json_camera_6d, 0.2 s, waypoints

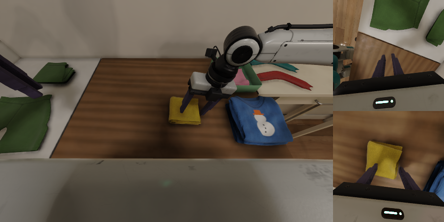R 108 -3 452, -19 52 83, 98 11 16, 80. L -386 -62 324, 0 49 87, -49 -76 42, 22. Base. Head 0 58. Camera 421, 0 -53 -85
{"right": {"position": [0.108, -0.003, 0.452], "rotation": [0.007, -0.849, 0.529, 0.982, 0.106, 0.158], "gripper": 0.080}, "left": {"position": [-0.386, -0.062, 0.324], "rotation": [-0.870, 0.430, -0.243, -0.494, -0.760, 0.423], "gripper": 0.022}, "base": [0.000, 0.000, 0.000], "head": [0.002, 1.018]}

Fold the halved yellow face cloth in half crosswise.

{"right": {"position": [0.118, -0.017, 0.438], "rotation": [0.007, -0.848, 0.530, 0.990, 0.081, 0.116], "gripper": 0.052}, "left": {"position": [-0.386, -0.061, 0.324], "rotation": [-0.870, 0.430, -0.243, -0.494, -0.760, 0.423], "gripper": 0.022}, "base": [0.000, 0.000, 0.000], "head": [0.002, 1.018]}
